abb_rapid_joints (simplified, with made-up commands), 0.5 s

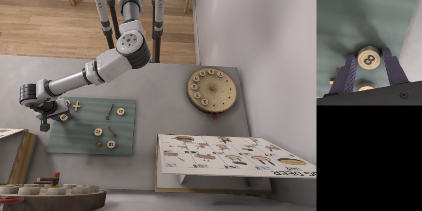R joints -11 95 105 91 84 75 -95, 701 -300 804, -1 0 -100, 29 -96 -1, 41. Torso joints 612. Base. Camera 970 70 1558, -38 7 -92, 5 100 5
MoveAbsJ [-10.9,95.2,104.9,90.7,84.2,75.4,-95.0], v10, fine, tool0;
g_MoveTo 40.6;
Set_torso [612.4];
Set_base [0.0,0.0,0.0];

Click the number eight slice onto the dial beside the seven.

MoveAbsJ [-11.3,96.2,104.0,91.2,83.3,76.2,-95.0], v10, fine, tool0;
g_MoveTo 21.6;
Set_base [-0.1,0.0,0.0];
